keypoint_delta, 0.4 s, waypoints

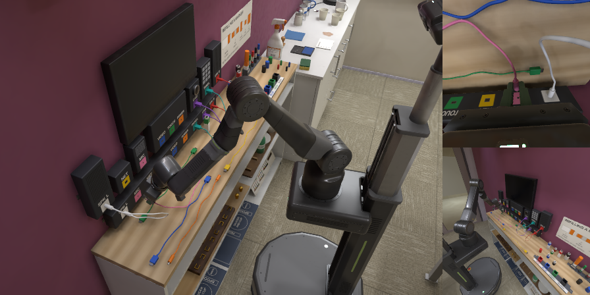R -261 1047 868, -38 90 18, -42 0 -91, 11. Base. Camera 1113, 0 67 74, 100 0 0

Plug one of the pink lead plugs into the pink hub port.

R487499507493499489502499509 B500500500
